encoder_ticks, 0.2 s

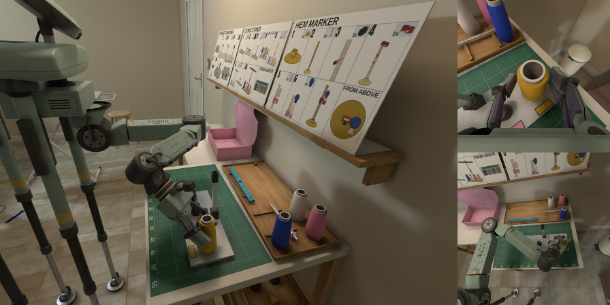R joints -3 90 89 130 138 93 -91, 547 -432 83, 62 -44 -65, -58 -82 0, 63. Torso joints 617. Base. Camera 442 -892 549, 29 85 -43, 95 -31 4
2019,3076,3057,3533,3623,3101,1013,63,617,0,0,2048

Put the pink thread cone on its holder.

2019,3078,3054,3539,3620,3108,1009,63,617,0,0,2048
